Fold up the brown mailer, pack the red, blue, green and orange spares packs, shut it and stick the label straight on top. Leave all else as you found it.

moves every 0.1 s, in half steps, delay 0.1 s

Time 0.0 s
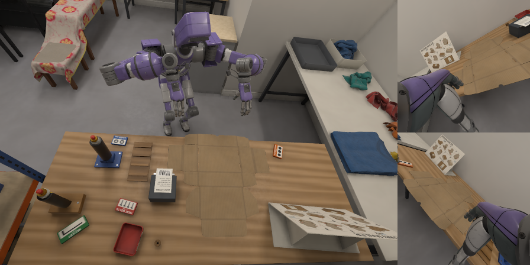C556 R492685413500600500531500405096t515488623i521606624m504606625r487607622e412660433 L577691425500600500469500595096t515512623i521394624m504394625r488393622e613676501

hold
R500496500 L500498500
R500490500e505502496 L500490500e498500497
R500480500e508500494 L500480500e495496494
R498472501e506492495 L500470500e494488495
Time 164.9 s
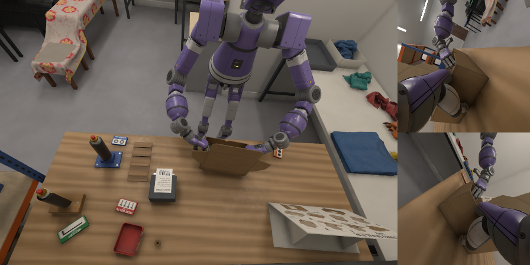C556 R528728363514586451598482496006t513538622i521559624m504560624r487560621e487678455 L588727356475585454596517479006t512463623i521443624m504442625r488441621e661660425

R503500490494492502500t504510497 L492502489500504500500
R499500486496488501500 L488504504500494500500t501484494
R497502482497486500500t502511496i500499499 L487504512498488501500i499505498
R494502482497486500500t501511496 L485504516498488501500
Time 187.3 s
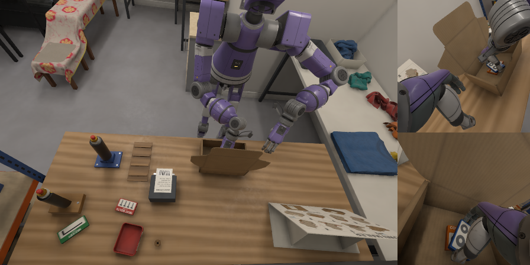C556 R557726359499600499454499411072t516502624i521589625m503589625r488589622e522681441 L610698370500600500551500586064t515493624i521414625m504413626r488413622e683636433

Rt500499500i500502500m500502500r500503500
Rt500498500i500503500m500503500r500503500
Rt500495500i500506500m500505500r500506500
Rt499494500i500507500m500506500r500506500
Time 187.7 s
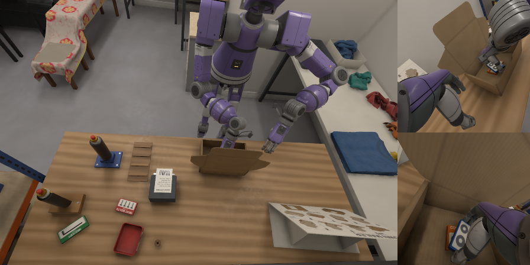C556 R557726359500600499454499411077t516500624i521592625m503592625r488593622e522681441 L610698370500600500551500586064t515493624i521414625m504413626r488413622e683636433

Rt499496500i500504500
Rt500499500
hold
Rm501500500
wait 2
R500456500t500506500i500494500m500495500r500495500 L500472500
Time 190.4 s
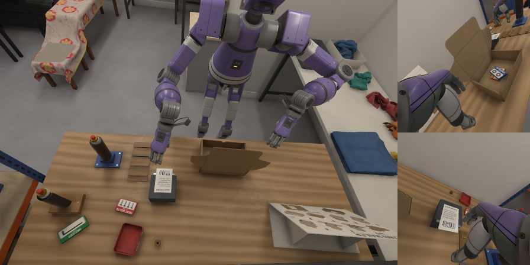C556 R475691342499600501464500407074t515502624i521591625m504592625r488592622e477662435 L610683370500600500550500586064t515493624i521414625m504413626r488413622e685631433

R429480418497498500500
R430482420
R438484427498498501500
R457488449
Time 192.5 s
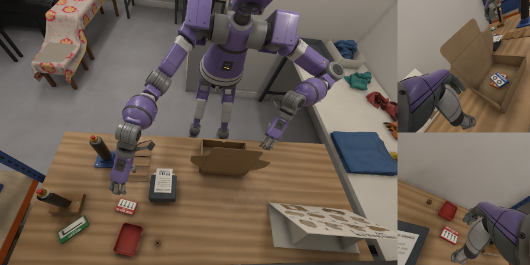C556 R446686310500600499471499404074t515502624i521591625m504592625r488592622e466644407 L597683366500600500546500589064t515493624i521414625m504413626r488413622e669631432

B515466514
B514468513
B512472512
B510478509
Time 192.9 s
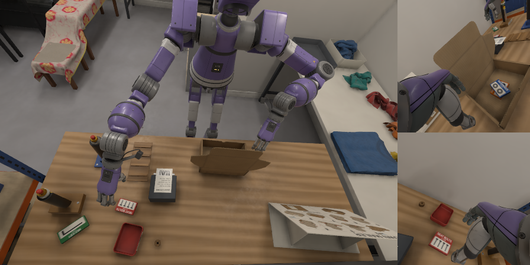C556 R438687300500600499474499403074t515502624i521591625m504592625r488592622e455644398 L587683362500600500543500590064t515493624i521414625m504413626r488413622e657631432

B507483507
B505489504
hold
hold
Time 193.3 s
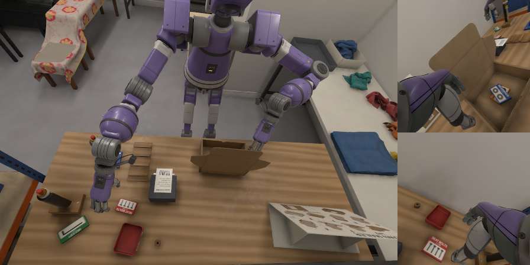C556 R435687297500600499476499403074t515502624i521591625m504592625r488592622e451644395 L583683361500600500542500591064t515493624i521414625m504413626r488413622e652631431

hold
hold
hold
hold
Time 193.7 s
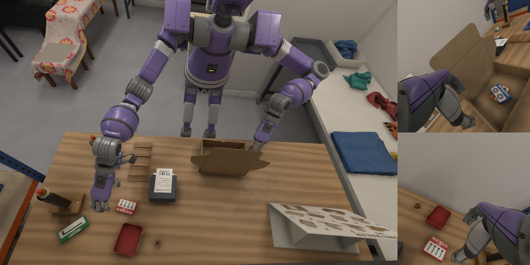C556 R436686297500600499476499403074t515502624i521591625m504592625r488592622e451644395 L584683361500600500542500591064t515493624i521414625m504413626r488413622e652631431

hold
hold
R500504500 L500502500
R498522501503500500500e502522499 L498518501503500500500e498524501
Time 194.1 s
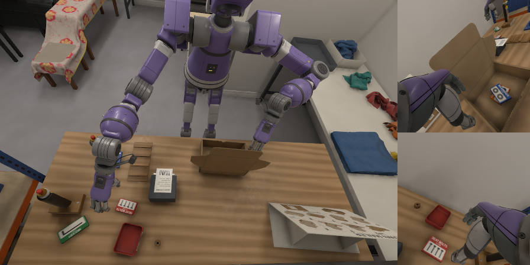C556 R436686297500600499476499403074t515502624i521591625m504592625r488592622e451644395 L584683361500600500542500591064t515493624i521414625m504413626r488413622e652631431

R500544503e500552497 L500538503e500552500
R502560503e496576498 L500554503e500570500
R502552499500500500500e496574498 L500550500e500570500
R500548500e496570498 L500550500e500568500
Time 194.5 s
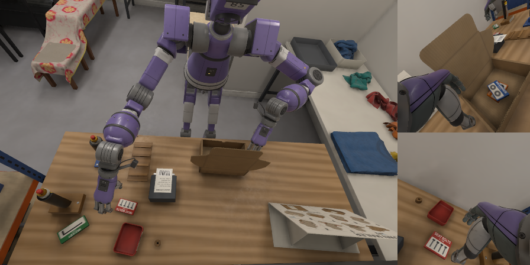C556 R436698298500600501476501403074t515502624i521591625m504592625r488592622e451658394 L584693362500600501542499591064t515493624i521414625m504413626r488413622e652644431

R499538498e496566498 L502542499e500560500
R499532498497500500500e496562498 L502538499e500560500
R500526497e498556497 L499530498e499556498
R500514497e498550494 L499520498497500500500e500552497
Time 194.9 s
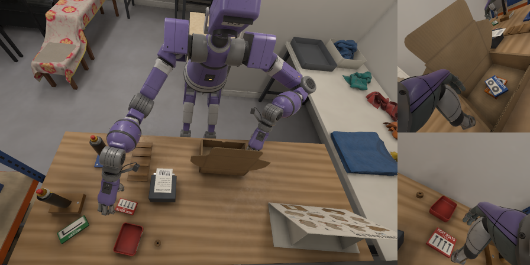C556 R436706297500600500476500403074t515502624i521591625m504592625r488592622e450671394 L584701361500600501542499591064t515493624i521414625m504413626r488413622e652656431

R500502497498500501500 L500506497e499534498
hold
hold
hold
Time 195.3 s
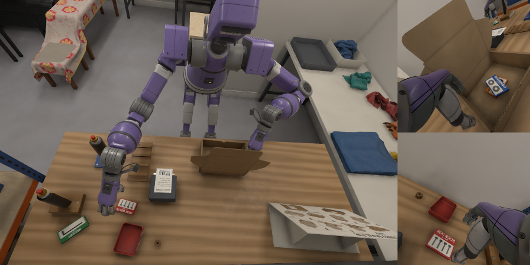C556 R436705297499600499476499403074t515502624i521591625m504592625r488592622e450674393 L584702361500600500542500591064t515493624i521414625m504413626r488413622e652661431

hold
L510460497501496494500
L519416496500490490500
L524396495499488488500
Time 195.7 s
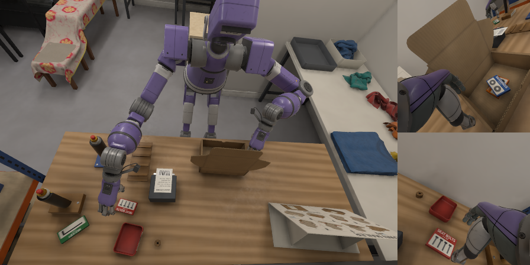C556 R436706297499600499476499403074t515502624i521591625m504592625r488592622e450674393 L585696361502600500540499592065t515493624i521414625m504413626r488413622e652660430

L522394493500488487500
L511394492502494493500
L496396491503500500500
R500500500 L482396489504506505500
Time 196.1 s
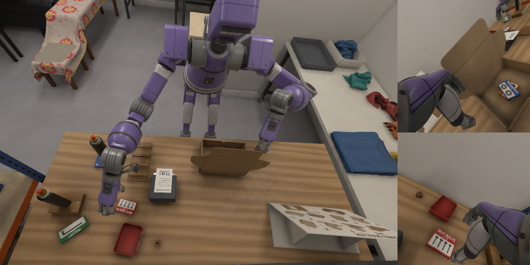C556 R436706297499600499476499403074t515502624i521591625m504592625r488592622e450674393 L588671359508600501534497594065t515493624i521414625m504413626r488413622e650654419

L472402489504510509500
L471410491504514512500
L478436497504512512500
L497500510502508509500
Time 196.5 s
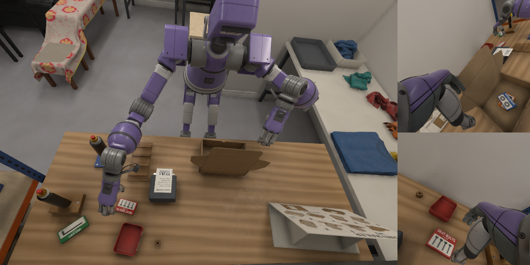C556 R436706297499600499476499403074t515502624i521591625m504592625r488592622e450674393 L583653358501600503542497591065t515493624i521414625m504413626r488413622e644650407

L517566522500502503500
L529600529497498500500
L530604527494498499500
L529600526
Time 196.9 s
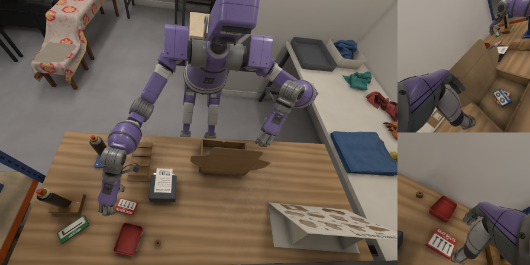C556 R436706297499600499476499403074t515502624i521591625m504592625r488592622e450674393 L587670362500600501542499591065t515493624i521414625m504413626r488413622e652653424

L526594525497500500500
L518560517
hold
hold
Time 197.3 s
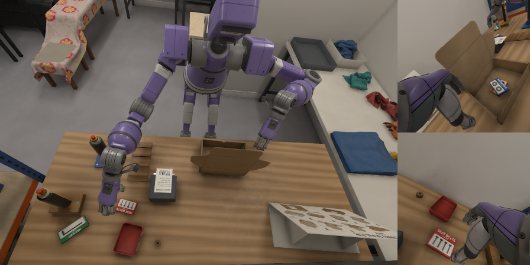C556 R436706297499600499476499403074t515502624i521591625m504592625r488592622e450674393 L591683366500600500542500591065t515493624i521414625m504413626r488413622e657647437

L500500500
hold
R502506499t500501500i500498500r499498500
R514542495m500498500
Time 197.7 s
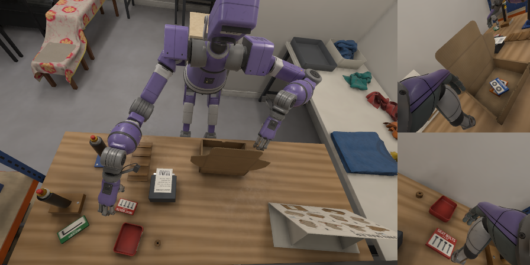C556 R436706297499600499476499403074t515502624i521591625m504592625r488592622e450674393 L591683366500600500542500591065t515493624i521414625m504413626r488413622e657647437

R524582489500498500500r500499500
R527604490t500501500
R521596492t500503500i500496500m500497500r500497500
R512572496t500509500i500490500m500492500r500492500
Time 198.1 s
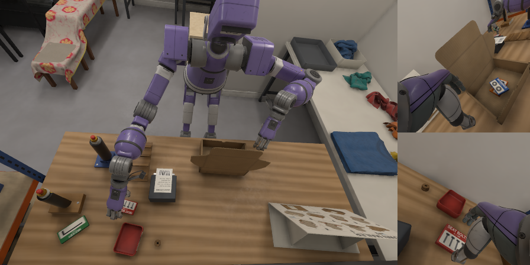C556 R440725295500600499476499403070t515504624i521589625m504589625r488590622e455678393 L591683366500600500542500591065t515493624i521414625m504413626r488413622e657647437

R504544499t500513500i500487500m500488500r500488500
R500518500t500511500i500494500m500489500r500489500
R500508500t500504500i500496500m500495500r500495500
Rt500501500i500499500m500501500r500496500
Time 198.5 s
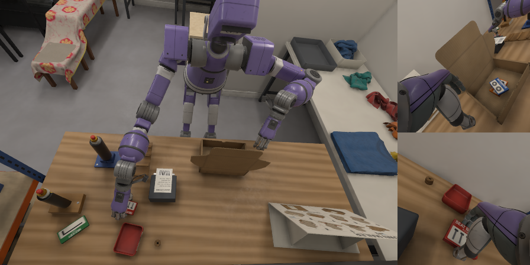C556 R441729295499600499477499403053t515510624i521578625m504578625r487578622e457678392 L591683366500600500542500591065t515493624i521414625m504413626r488413622e657647437

Rt501505500i500497500m500500499r500496500
Rt501510500i500496500m500498500
Rt501513500i500494500m500497500
hold
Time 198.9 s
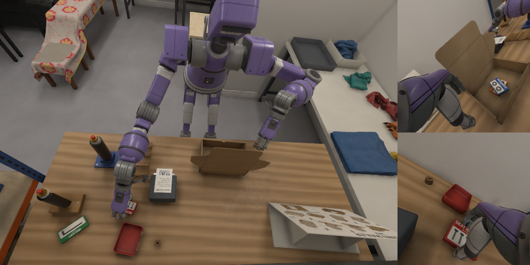C556 R441729295500600499477499403051t515510625i521576625m504577625r487576622e457678392 L591683366500600500542500591065t515493624i521414625m504413626r488413622e657647437

Rt501514499i500494499m500497499
Rt501515499i500494499
Ri500494499
Rm500498500r500497499
hold
R498502501
R496468511499498498500
R495430524
R510418550499496498500
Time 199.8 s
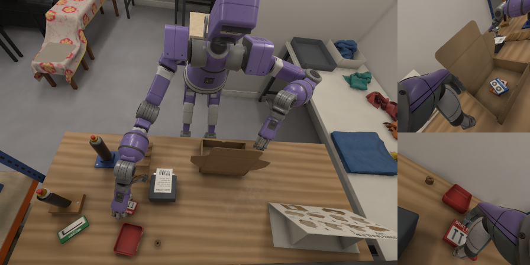C556 R441725296500600499477499403050t515511625i521576625m504576625r487575622e454680395 L591683366500600500542500591065t515493624i521414625m504413626r488413622e657647437

R533434575502494496500
R544448587504494495500
R547450590502494493500
R548452589502492493500
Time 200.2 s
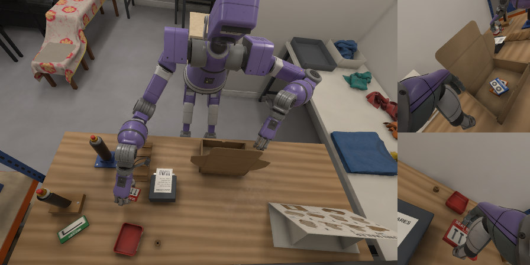C556 R447712311502600500481500402050t516511625i521576625m504576625r487575621e449688408 L591683366500600500542500591065t515493624i521414625m504413626r488413622e657647437

R547452587504492495500t499513498i500493499m500497499r501498500
R548452589504492495500
R546452588504494495500
R547452590504494495500
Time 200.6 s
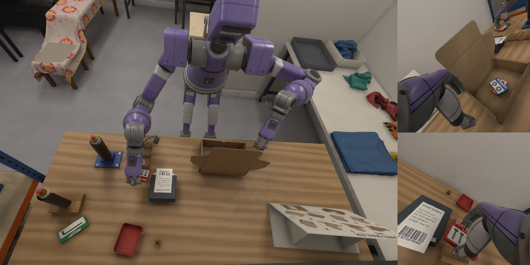C556 R458702329506600501486501401050t515511624i521576625m504576625r488576622e446692417 L591683366500600500542500591065t515493624i521414625m504413626r488413622e657647437

R547454587504492495500
R548452589504492495500e484500525
R550456585504494495500e462484523
R565472571502496493500e453474517
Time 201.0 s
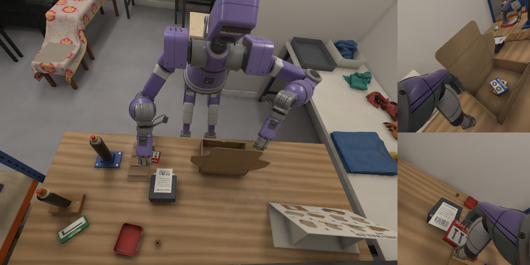C556 R468692348509600502491503400050t515511624i521576625m504576625r488576622e442692423 L591683366500600500542500591065t515493624i521414625m504413626r488413622e657647437

R583490555500496490500e462474509
R598506534499498488500e491490494
R604518520496500488500e526514485 L500500500
R606524511496502488500
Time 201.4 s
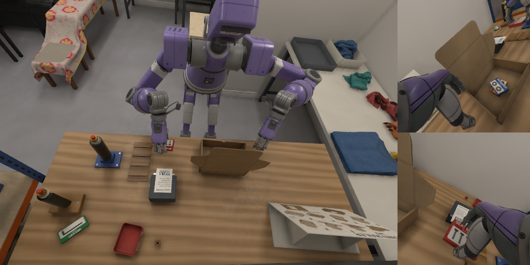C556 R486691357515599501492502400050t515511624i521576625m504576625r488576622e440691423 L591683366500600500542500591065t515493624i521414625m504413626r488413622e657647437

R607526510495502486500
R603524511493502488500
R603526511494502489500
R602526509494500489500
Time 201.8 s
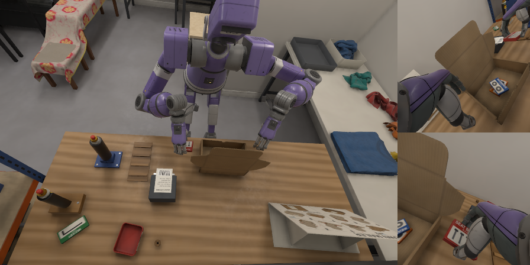C556 R508697360524597497491499400050t515511624i521576625m504576625r488576622e454699421 L591683366500600500542500591065t515493624i521414625m504413626r488413622e657647437

R603524508494500489500
R605522507498500497500
R607516503499500506500e583506463
R605510497502498519500e580480430
